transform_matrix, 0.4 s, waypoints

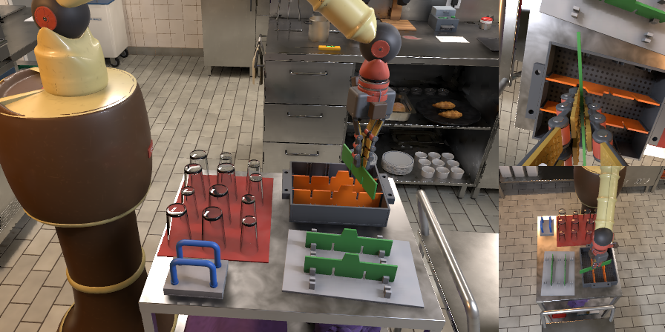R 746 -196 152, 0 -1 -100, -98 -19 0, 3. Base. Camera 461 -1072 699, 2 84 -54, 100 -2 0
matrix: 0.190 -0.982 -0.002 0.746 -0.982 -0.190 -0.009 -0.196 0.008 0.003 -1.000 0.152; gripper: 0.003
base: 0.000 0.000 0.000

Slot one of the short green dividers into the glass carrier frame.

matrix: -0.089 -0.996 0.000 0.755 -0.996 0.089 -0.006 -0.168 0.006 -0.001 -1.000 0.132; gripper: 0.000
